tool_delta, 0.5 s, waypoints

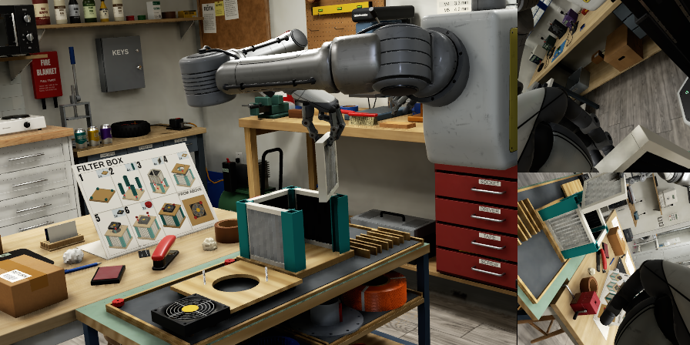R 421 275 2063, -40 82 41, -76 -5 -65, 25, tips 14 22 134, 16 80 135, 7 47 80, -11 43 71. L 145 277 1654, 9 96 25, -96 1 30, 14, tips 16 -34 134, 25 -64 136, 7 -65 135, -11 -46 60. Base. Camera 617, -1 21 98, 100 7 0

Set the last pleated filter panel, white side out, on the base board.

R500500500500500500501t500500500i500500500m500500500r500500499 L541532498514502556486t503475491i498515494m500511495r500500500 B500500500
